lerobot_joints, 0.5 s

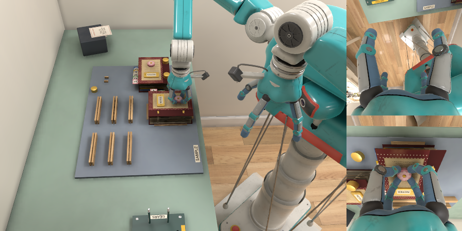R joints 15 106 -42 139 78 -59 41, 242 -422 69, 1 0 -100, 99 15 0, 23, tips 0 -18 122, 18 0 121, 0 19 121, -19 0 122. L joints 117 25 -64 83 -64 102 -1, 352 -36 397, 0 0 -100, 0 -100 0, 126, tips 0 73 123, 73 0 123, 0 -73 123, -73 0 123. Torso joints 446. Base. Camera 797 151 883, -45 -48 -75, -76 65 3
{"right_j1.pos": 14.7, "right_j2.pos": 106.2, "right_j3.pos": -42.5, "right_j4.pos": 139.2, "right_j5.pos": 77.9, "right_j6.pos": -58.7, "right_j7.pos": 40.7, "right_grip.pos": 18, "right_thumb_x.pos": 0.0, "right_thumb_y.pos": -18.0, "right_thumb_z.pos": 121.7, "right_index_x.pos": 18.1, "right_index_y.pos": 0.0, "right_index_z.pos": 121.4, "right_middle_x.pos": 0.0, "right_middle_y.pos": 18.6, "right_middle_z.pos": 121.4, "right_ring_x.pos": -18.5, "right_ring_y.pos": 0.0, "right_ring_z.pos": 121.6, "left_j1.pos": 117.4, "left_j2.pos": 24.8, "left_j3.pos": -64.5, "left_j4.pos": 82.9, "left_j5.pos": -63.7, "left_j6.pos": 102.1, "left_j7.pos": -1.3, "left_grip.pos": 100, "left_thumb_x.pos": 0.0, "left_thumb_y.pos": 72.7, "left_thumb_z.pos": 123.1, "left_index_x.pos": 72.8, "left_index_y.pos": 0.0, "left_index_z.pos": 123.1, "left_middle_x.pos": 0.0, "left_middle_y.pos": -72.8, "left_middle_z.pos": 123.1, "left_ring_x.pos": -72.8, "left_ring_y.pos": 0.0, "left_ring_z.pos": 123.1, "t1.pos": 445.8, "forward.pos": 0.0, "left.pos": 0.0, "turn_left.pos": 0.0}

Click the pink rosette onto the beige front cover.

{"right_j1.pos": 14.7, "right_j2.pos": 106.2, "right_j3.pos": -42.5, "right_j4.pos": 139.2, "right_j5.pos": 77.9, "right_j6.pos": -58.8, "right_j7.pos": 40.7, "right_grip.pos": 28, "right_thumb_x.pos": 0.0, "right_thumb_y.pos": -26.1, "right_thumb_z.pos": 122.3, "right_index_x.pos": 25.0, "right_index_y.pos": 0.0, "right_index_z.pos": 122.1, "right_middle_x.pos": 0.0, "right_middle_y.pos": 25.5, "right_middle_z.pos": 122.1, "right_ring_x.pos": -25.7, "right_ring_y.pos": 0.0, "right_ring_z.pos": 122.3, "left_j1.pos": 117.4, "left_j2.pos": 24.8, "left_j3.pos": -64.5, "left_j4.pos": 82.9, "left_j5.pos": -63.7, "left_j6.pos": 102.1, "left_j7.pos": -1.3, "left_grip.pos": 100, "left_thumb_x.pos": 0.0, "left_thumb_y.pos": 72.7, "left_thumb_z.pos": 123.1, "left_index_x.pos": 72.8, "left_index_y.pos": 0.0, "left_index_z.pos": 123.1, "left_middle_x.pos": 0.0, "left_middle_y.pos": -72.8, "left_middle_z.pos": 123.1, "left_ring_x.pos": -72.8, "left_ring_y.pos": 0.0, "left_ring_z.pos": 123.1, "t1.pos": 445.8, "forward.pos": 0.0, "left.pos": 0.0, "turn_left.pos": 0.0}
